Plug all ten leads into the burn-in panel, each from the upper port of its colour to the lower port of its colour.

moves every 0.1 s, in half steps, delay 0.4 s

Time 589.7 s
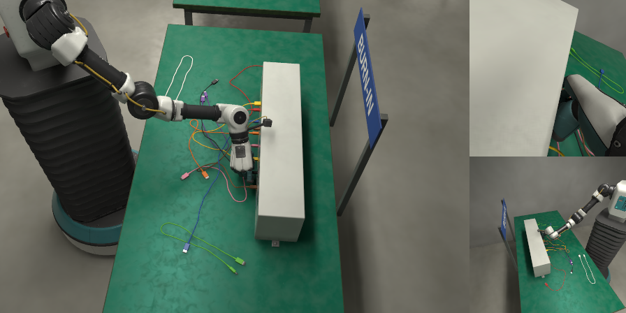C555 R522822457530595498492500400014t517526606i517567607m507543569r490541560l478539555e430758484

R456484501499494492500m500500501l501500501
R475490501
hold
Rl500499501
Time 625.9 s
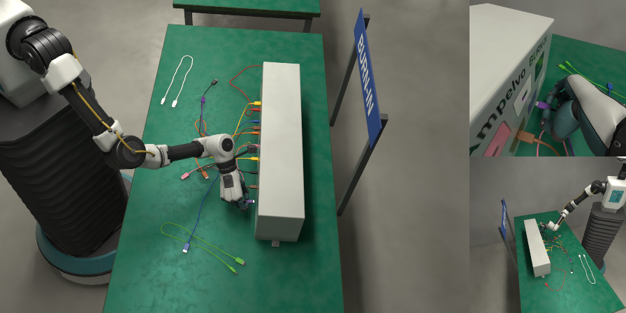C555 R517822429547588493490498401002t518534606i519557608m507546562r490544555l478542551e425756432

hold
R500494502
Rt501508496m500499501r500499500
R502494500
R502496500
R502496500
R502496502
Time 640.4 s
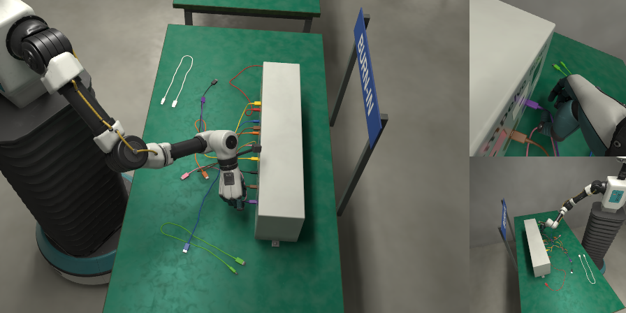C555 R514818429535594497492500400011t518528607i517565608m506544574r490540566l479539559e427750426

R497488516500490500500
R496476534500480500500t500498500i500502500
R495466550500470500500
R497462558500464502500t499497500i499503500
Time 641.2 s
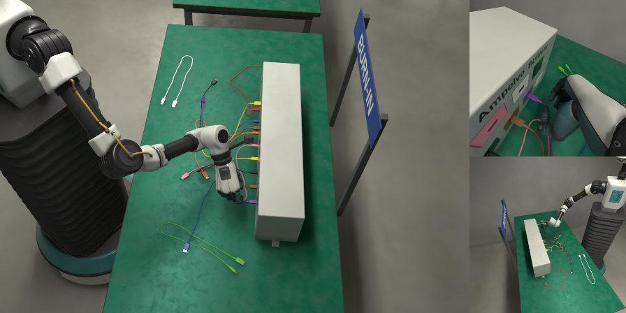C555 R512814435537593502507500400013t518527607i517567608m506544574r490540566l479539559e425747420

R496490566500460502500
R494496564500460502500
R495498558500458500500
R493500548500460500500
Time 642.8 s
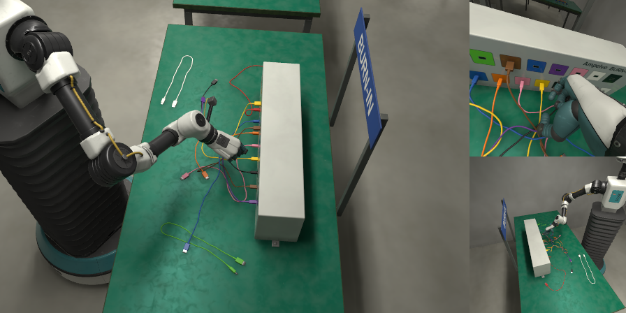C555 R504808474514594532592500461016t517525607i517569608m506544574r490540566l479539559e423739410

R480500531498460502500
R483500523498460502500
R485500517500460500500
R487500515500462500500
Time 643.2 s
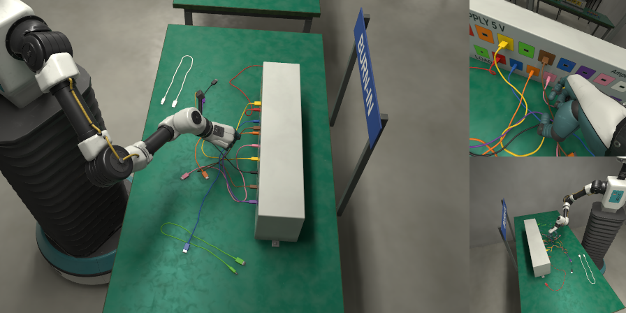C555 R497808486505594534599500488016t517525607i517569608m506544574r490540566l479539559e420743412

R491498510500476500500
hold
hold
hold
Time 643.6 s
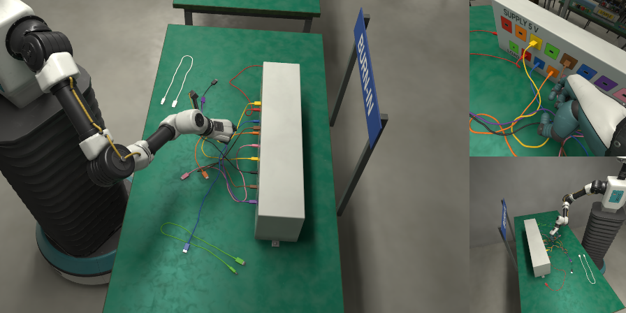C555 R492809492493594533598500520016t517525607i517569608m506544574r490540566l479539559e422741411

hold
hold
hold
R500500502
hold
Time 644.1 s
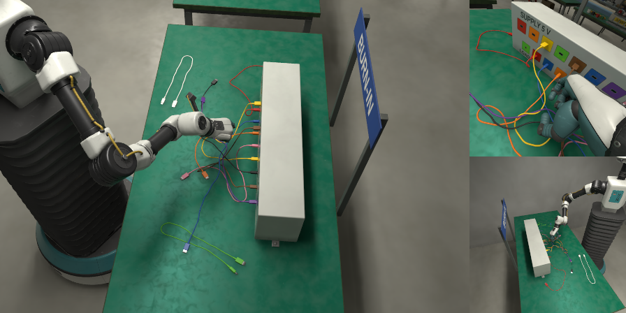C555 R491809493490594532595500530016t517525607i517569608m506544574r490540566l479539559e423739411

R498498502
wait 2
R494498508500484500500
R489498511498468500500
R487498515498460500500
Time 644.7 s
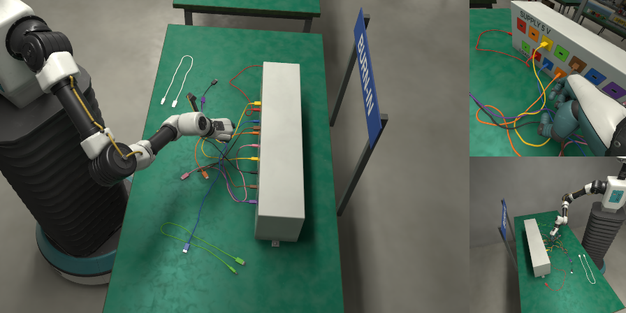C555 R491810493490594532595500530016t517525607i517569608m506544574r490540566l479539559e423739411

R485500517500458500500
R485500517500460500500
R485498517500460500500
R483498515498460500500
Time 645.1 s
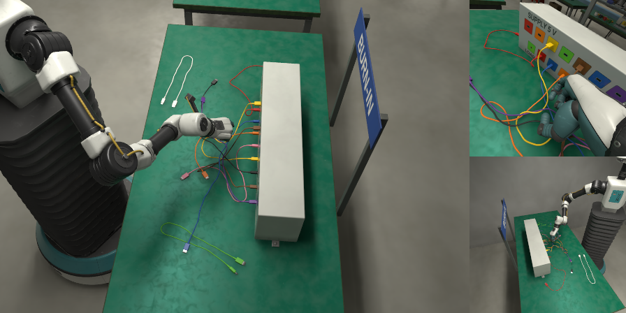C555 R490810494487594530592500540016t517525607i517569608m506544574r490540566l479539559e424738411

R483498515500458498500
R481500513500458498500
R481498509500458500500
R480498501500460500500
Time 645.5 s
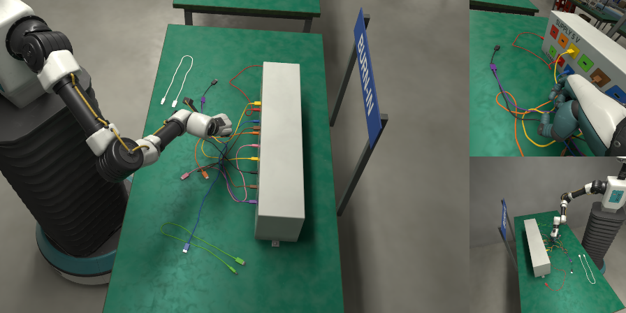C555 R487810496480594526579500561016t517525607i517569608m506544574r490540566l479539559e428735412

R478498491500460500500
R475498479498460500500
R473498472500460498500
R472504466500458498500
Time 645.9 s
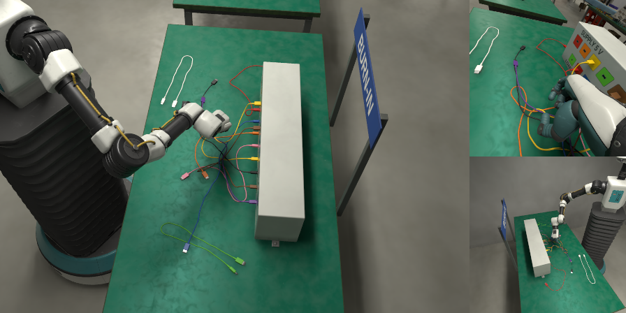C555 R483811499474595518556500583016t517525607i517569608m506544574r490540566l479539559e432735415

R472510464500458500500
R474516464500460500500
R472524464500460500500
R472530464500460500500
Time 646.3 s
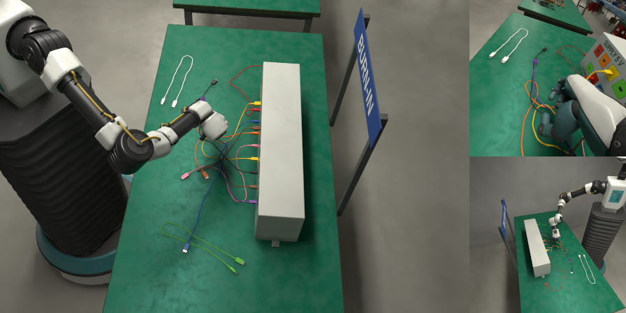C555 R479811494470595510531500595016t517525607i517569608m506544574r490540566l479539559e435731416

R472532462500460500500
R478530461500460498500
R484526461498460498500
R490518459498460500500
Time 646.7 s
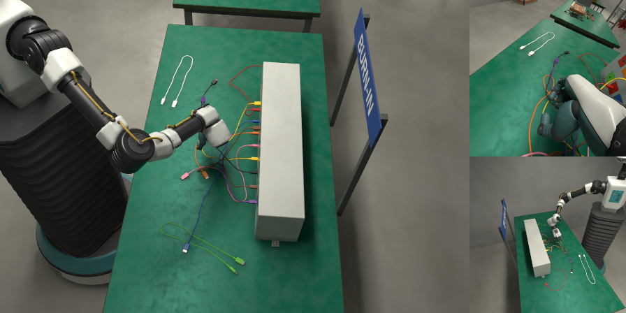C555 R473815486469595501503500600016t517525607i517569608m506544574r490540566l479539559e435733417

R494512458500460500500
R500504458500460500500
R504500458500460500500
R506498466500468498500
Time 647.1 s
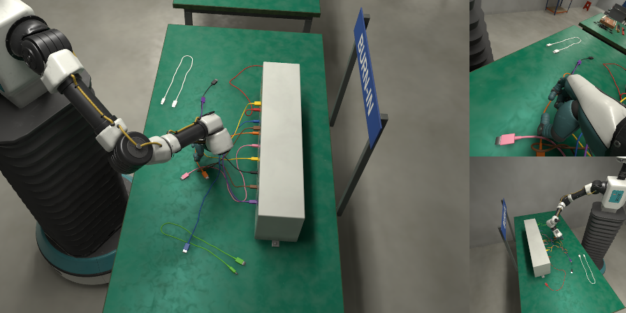C555 R469822478471595493474500597016t517525607i517569608m506544574r490540566l479539559e433740420

R503498476500476498500
R499496488
R498496494498496500500
hold
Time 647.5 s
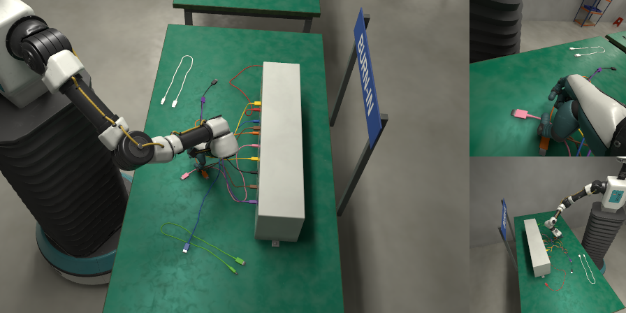C555 R469824469474595485449499586016t517525607i517569608m506544574r490540566l479539559e433743425

hold
hold
R482512491500494500500
R467526482500488500500
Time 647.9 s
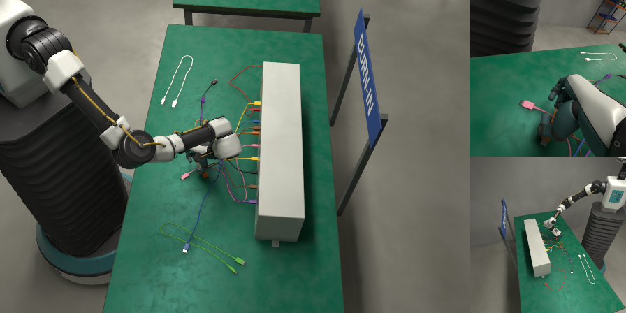C555 R470824465477596483440500580016t517525607i517569608m506544574r490540566l479539559e434744426

R463534480500486500500
R473530484500490500500
R484528491
R494526498
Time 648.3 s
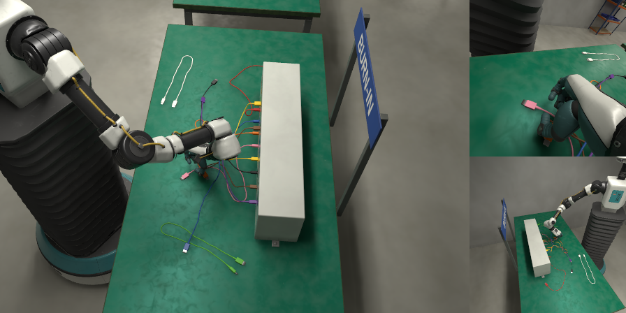C555 R469825464477596482438500579016t517525607i517569608m506544574r490540566l479539559e433744426

R498514502
R498504504
R496504502500498500500
hold
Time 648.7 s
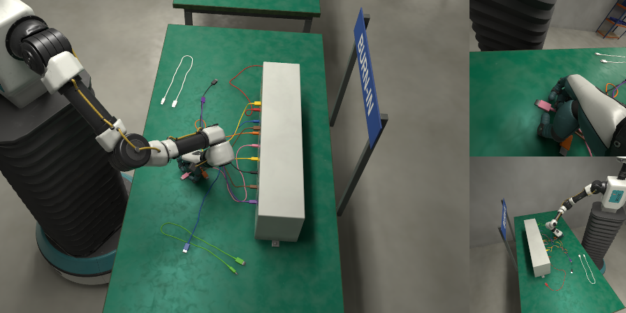C555 R464833461478596481433500574016t517525607i517569608m506544574r490540566l479539559e430748427

hold
Rt499505501i500496501
hold
Ri500495500
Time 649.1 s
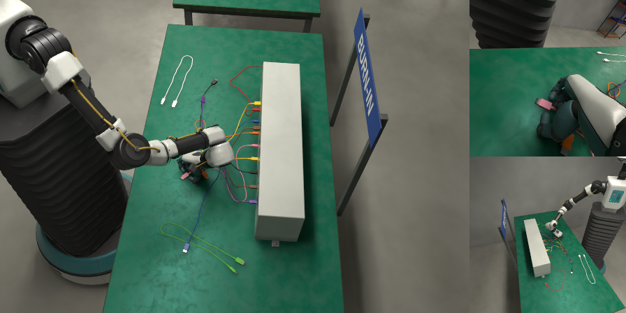C555 R464833461478596480433500574015t518526606i517568607m506544574r490540566l479539559e430750428

Ri500495500
Ri500495500
Rt499498500i501495500
Ri501495500
Ri501495500
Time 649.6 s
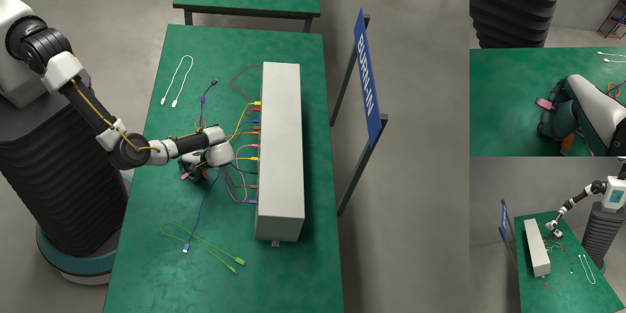C555 R464833461479596480432500574011t518528606i518565608m506544574r490540566l479539559e430750428

Ri500496501
Ri500496501
Ri500496501
Rt499503500i500498499
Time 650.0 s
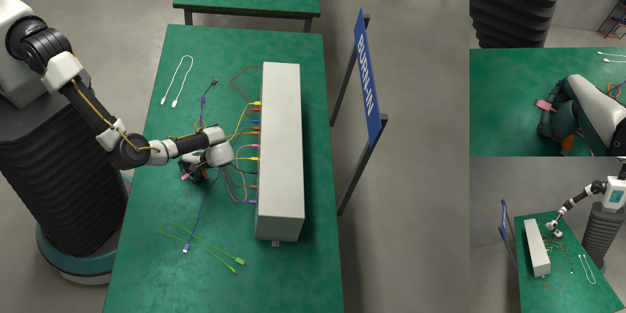C555 R464833461479596480432500574009t518527605i519558607m506544574r490540566l479539559e430750428

Rt500512496i502491494m500500497r500500497l500500498
Rt501519492i503485489
R498494502t501519492i503483488m500500497r500500497l500500497
R496480502t501519491i503480487m500500497r500500497
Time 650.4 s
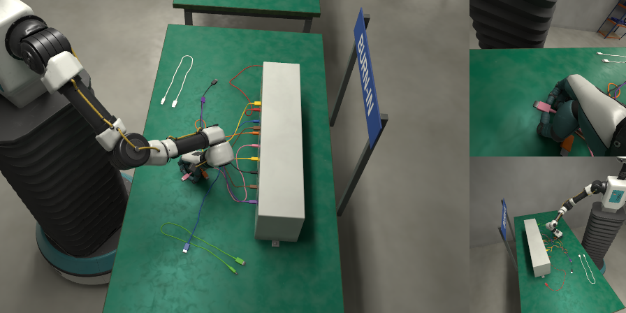C555 R464833461478596480432500574008t518526606i519555608m506544574r490540566l479539559e429750428

R496464508500506500500t501518490m500500497r500500497l501501498
R495450518500512500500t501514492i503483490m500500497r500500497l501501498
R492456532500522500500t501509495i502487493m500500497r500500497l500501498
R490472543500532500500t500507495i502488493m500500497l500500498
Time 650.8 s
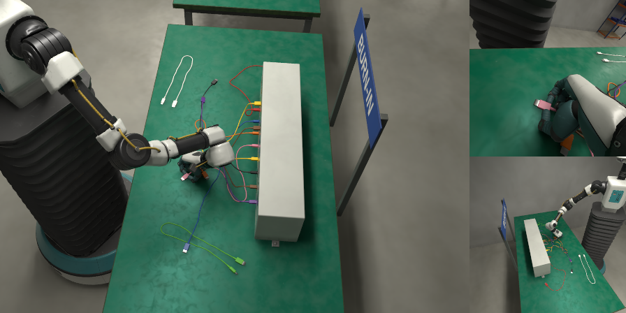C555 R464833461478596480432500574004t518531606i520556607m506544571r490540564l479540557e430749428

R489484551500540500500t500506495m500500497r500501497l500500498
R493490556500542500500t500507495i503487492m500500497l500501498
R499490554500542500500l500501498
R503490554500542500500t500506496i502487493m500501498r499501498
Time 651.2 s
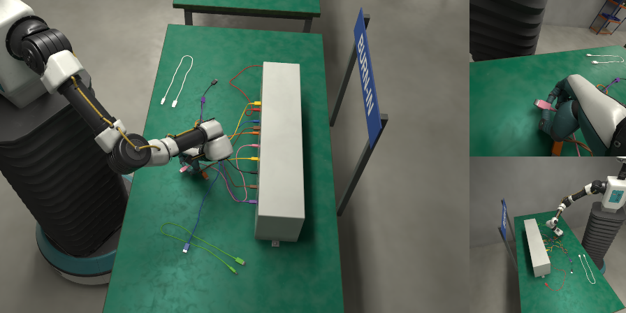C555 R463825465476596483441500581003t518532607i518557609m507544567r490540560l479541554e431742421

R509490551500542500500t500507495i503487492
R515492551500542500500t499506496i502488493r500501499
R521492549500540498500r500502499
R521492551500540498500
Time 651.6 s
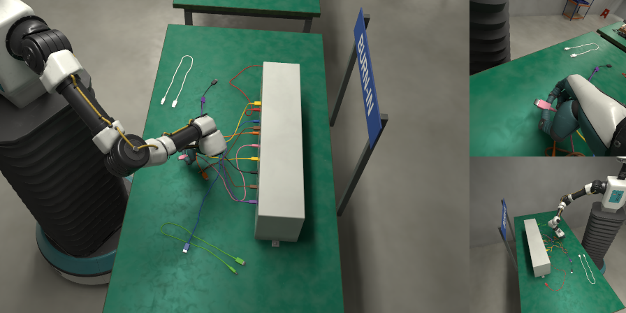C555 R462823476472596490467500594003t519532607i518557609m507544564r490541557l478541552e431739418

R523490551500542498500
R521490551500542500500t500507495i503486492
R521490549500542500500t500506495i503487492
R521492547500540500500
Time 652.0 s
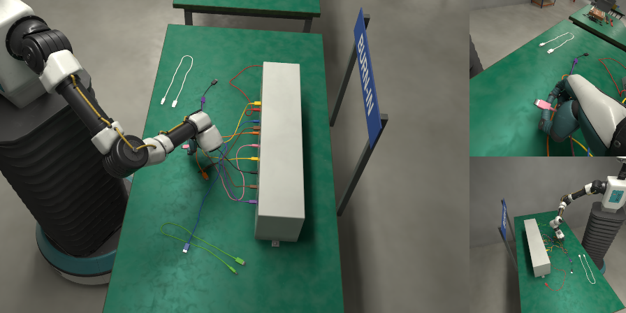C555 R465822485470595497491500600004t518532607i518557609m507545563r490542556l478542551e430739417

R522492541500542498500
R518490533500542498500t499506496
R515490521500542498500t499507495
R515492513500540500500t499506495
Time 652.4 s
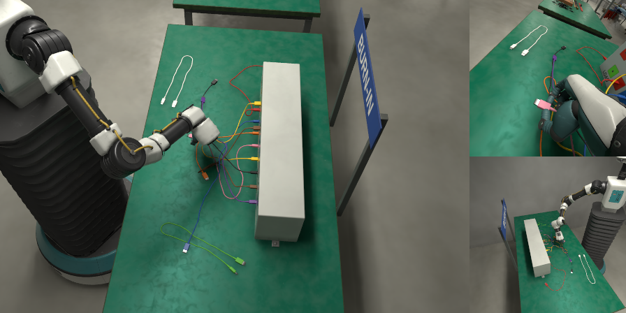C555 R470821497471595507524500597004t519532607i518557609m507545563r490543556l478542551e428743418

R514492505500542500500t499506496
R514492501498542500500
R514490499498542500500t499507495i503486492
R514492497500542500500t499506495i503487492
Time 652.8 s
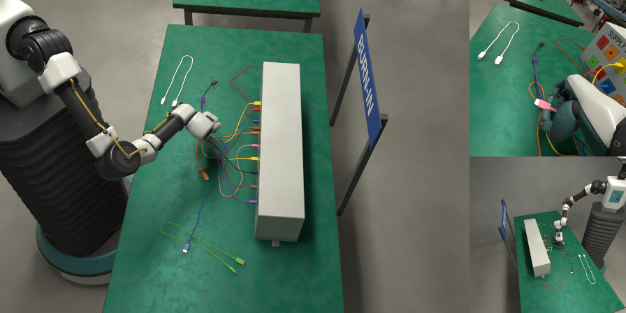C555 R474819503475596515551500586004t519532607i518557609m507545563r490543556l478542551e424747419

R514492497500542498500
R512492497500540498500t499506496
R510492499500532500500t499507495
R504496498500518500500t499506495
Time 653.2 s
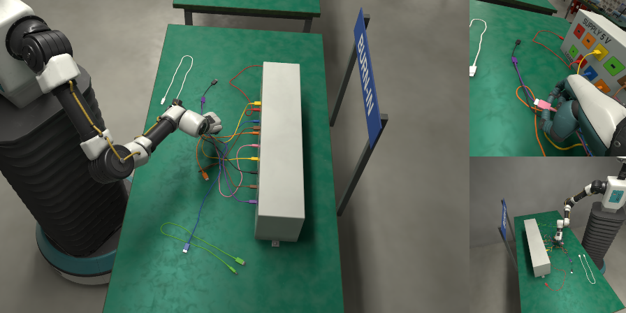C555 R478818503480596521574501568004t518532607i518557609m507545563r490543556l478542551e419750418

R502496502
R500498502t499506496
hold
R500498500498502500500
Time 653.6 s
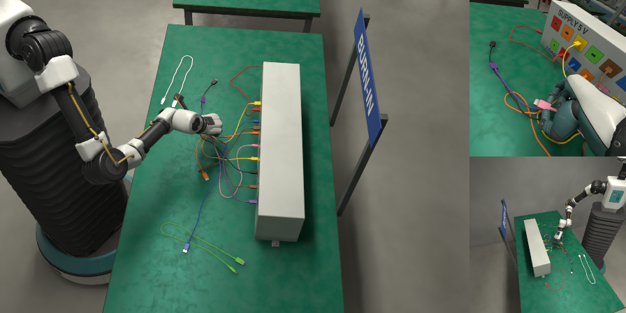C555 R480817502486596526588500548004t518532607i518557609m507545563r490543556l478542551e414753418

R504496500498516500500
R508492498500532500500
R512490499500540500500
R514490499500542500500
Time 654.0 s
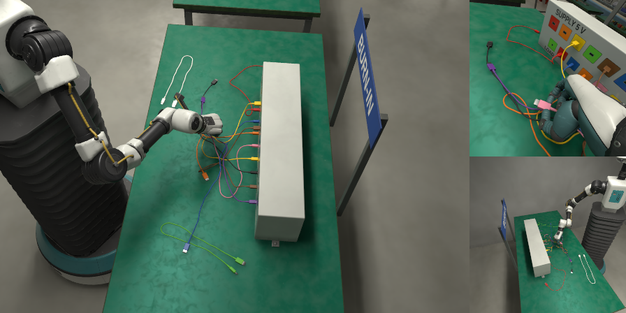C555 R481817502487596526588500547004t518532607i518557609m507545563r490543556l478542551e413754418

R514492497498542500500
R512492493498540500500
R511492487498540498500
R511490479500542498500
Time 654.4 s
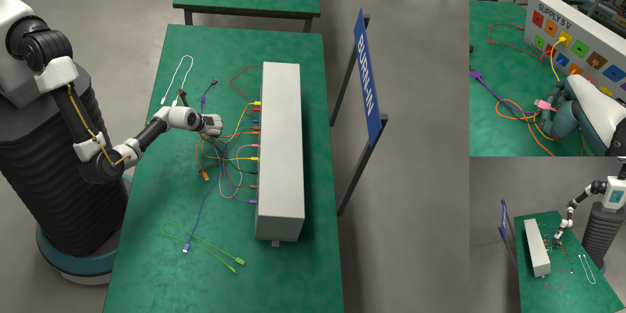C555 R482816502491596528595500530004t518532607i518557609m507545563r490543556l478542551e411757420

R508492468500542500500
R508490460500540500500
R509490450498540500500
R511490447498542500500
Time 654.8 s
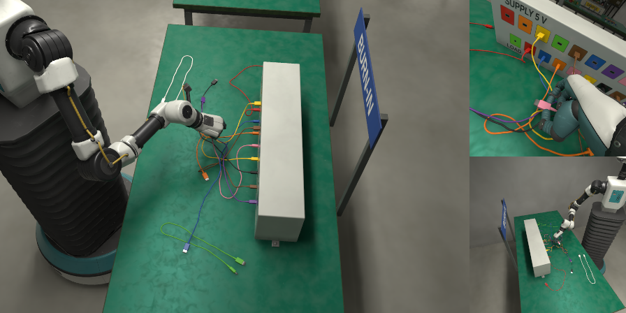C555 R486814500499596529600500502004t518532607i518557609m507545563r490543556l478542551e407761425

R517490445498542500500
R523492443500540500500
R531492442500540500500
R535490442498542500500
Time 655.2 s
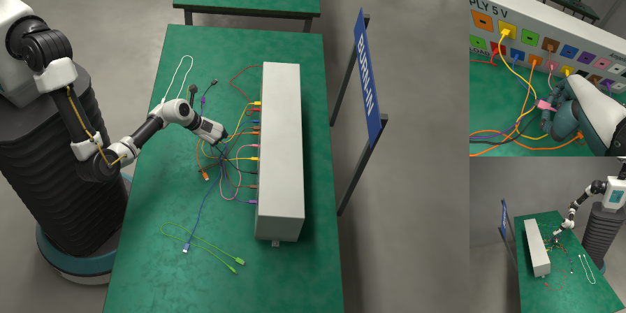C555 R488813490509596528595500469004t518532607i518557609m507545563r490543556l478542551e407761424

R537490448498542500500
R535490456498542500500
R530490468498540500500
R525490477500540500500
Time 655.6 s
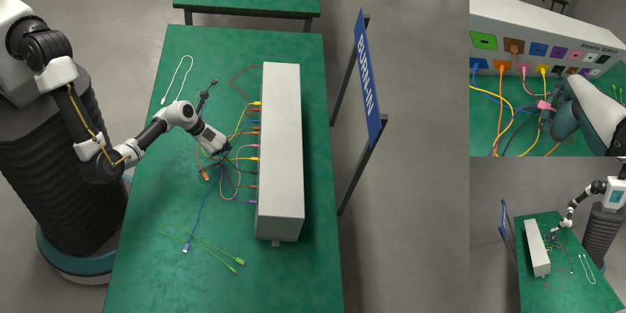C555 R494812478516596524582500443004t518532607i518557609m507545563r490543556l478542551e411756420

R519490487500540500500
R515490491498542500500
R513490489498542500500
R511490483498542500500
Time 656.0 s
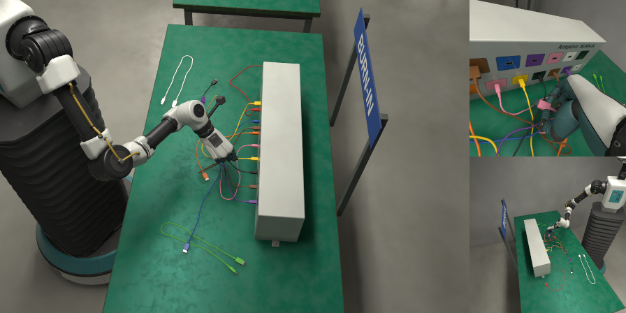C555 R501810469523596518563500422004t518532607i518557609m507545563r490543556l478542551e416755422

R510490470500542500500
R510490463500540500500
R509490452500540500500
R507490452498540500500
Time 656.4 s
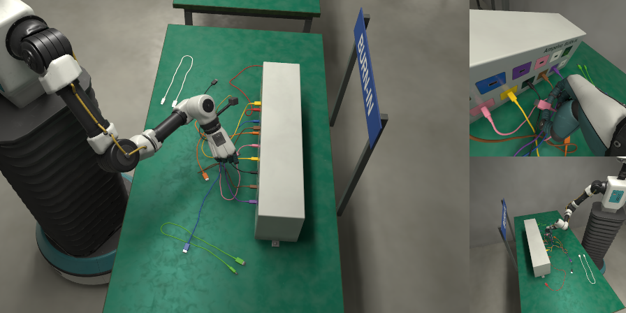C555 R504809466526596512541500409004t518532607i518557609m507545563r490543556l478542551e420759431

R504490458498532500500
R502492470500524500500
R501494484
hold
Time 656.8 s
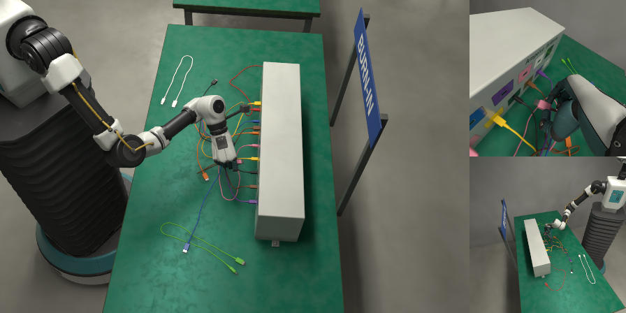C555 R507807457529596503509500400004t518532607i518557609m507545563r490543556l478542551e424757434

R498496500
hold
hold
hold
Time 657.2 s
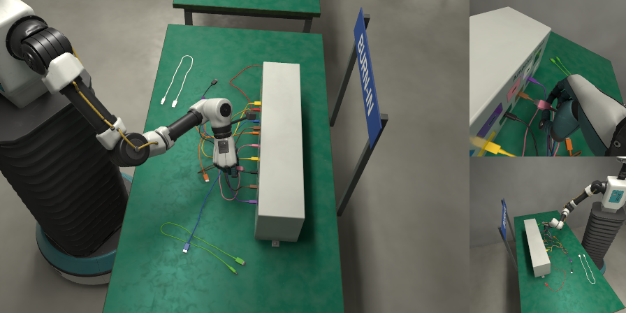C555 R508807451529596499495500400004t518532607i518557609m507545563r490543556l478542551e427755433

R510496501500502494500
R522496501501502486500
R528496500501502480500
R530496500501502478500
R530496500501502476500
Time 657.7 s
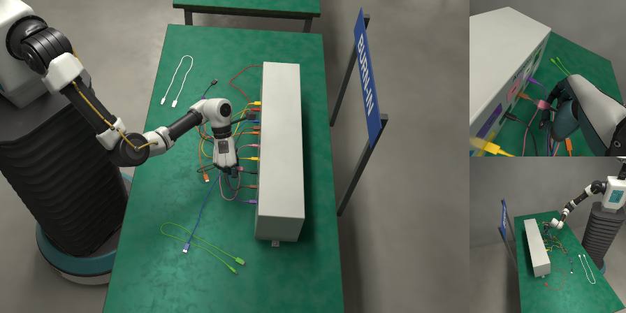C555 R508807451529596499495500400004t518532607i518557609m507545563r490543556l478542551e427754433

R528496500501502478500
R520496499499502486500
R514496501500502492500
R506496502500500496500
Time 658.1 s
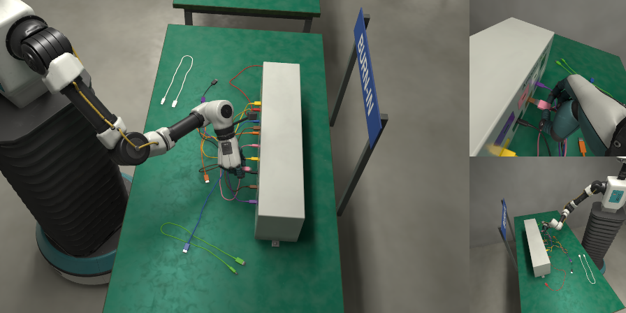C555 R515806451542591499493502400004t518532607i518557609m507545563r490543556l478542551e427755435

hold
hold
hold
hold
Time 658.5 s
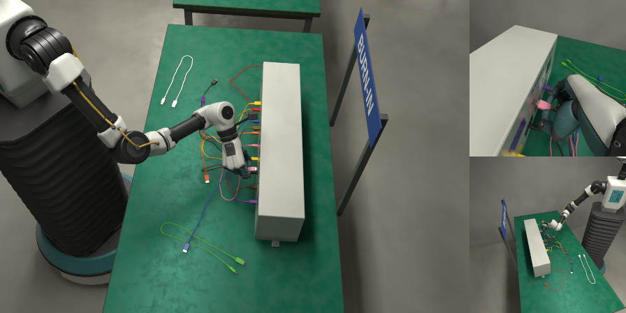C555 R519806451550587499492503400004t518532607i518557609m507545563r490543556l478542551e427756437

R500498500
hold
R502496500
R502496500
R502496500504500500500
R502496502506500500500
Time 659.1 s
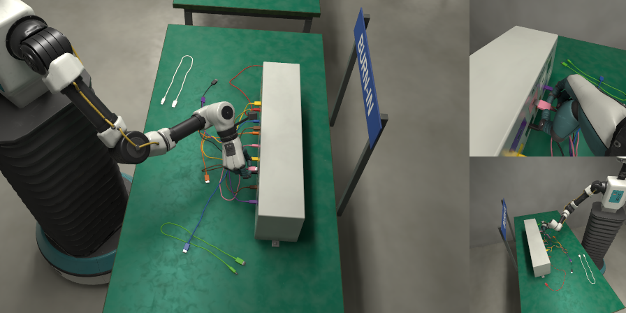C555 R519806451550586499493503400004t518532607i518557609m507545563r490543556l478542551e427756437

R502496502498500500500
R500496500488500501500
R500498502492500500500
R500496502502500500500
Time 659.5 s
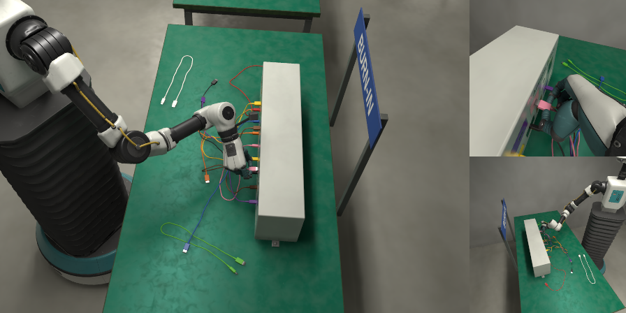C555 R520806451550587500493504400004t518532607i518557609m507545563r490543556l478542551e428756437

hold
hold
R498498502
hold
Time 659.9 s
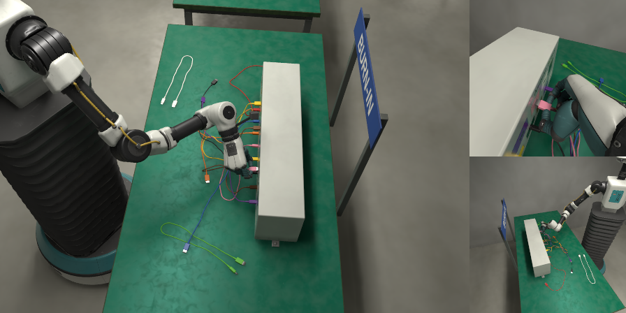C555 R520806450550587497493500400004t517532607i518557609m507545563r490543556l478542551e428757439

hold
hold
hold
hold
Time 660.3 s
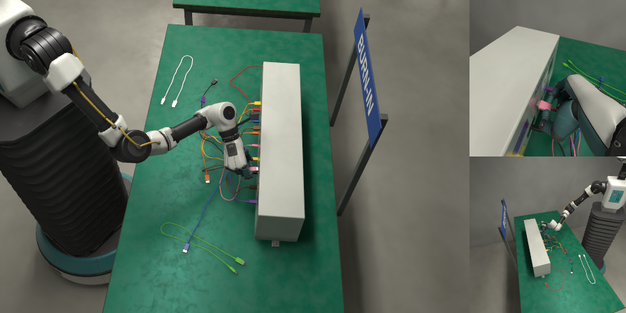C555 R520806450550587498493502400004t517532607i518557609m507545563r490543556l478542551e428756438

hold
hold
hold
hold
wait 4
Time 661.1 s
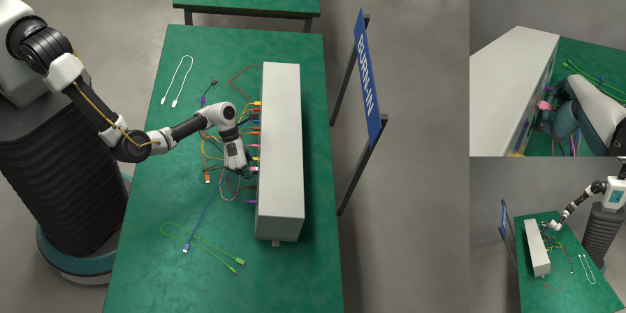C555 R520806451550587498493502400004t517532607i518557609m507545563r490543556l478542551e428757438

hold
hold
hold
hold
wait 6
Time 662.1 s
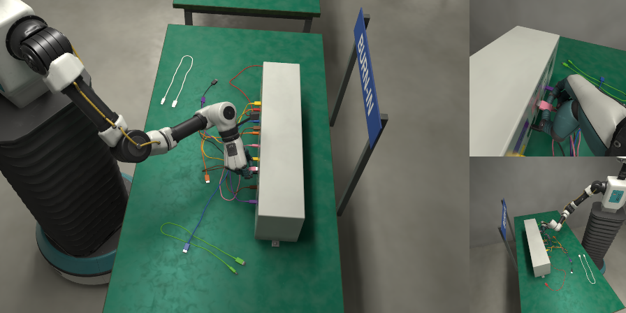C555 R520806451550587498493502400004t517532607i518557609m507545563r490543556l478542551e428756438

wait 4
R498496502502500500500
R500496502504500500500
R500496500504500502500
R500496500496500506500
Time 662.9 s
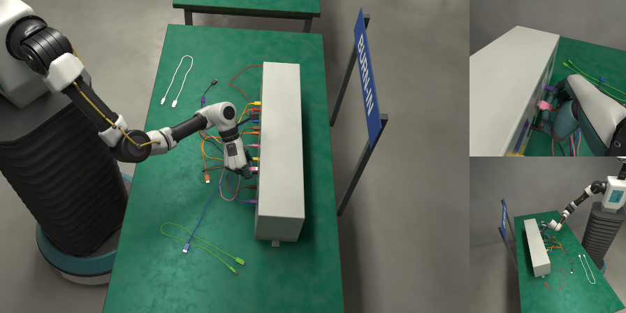C555 R520806451550587498493502400004t517532607i518557609m507545563r490543556l478542551e428757438

R500496502490502507500
R502496502494502506500
R502496502504500504500
hold
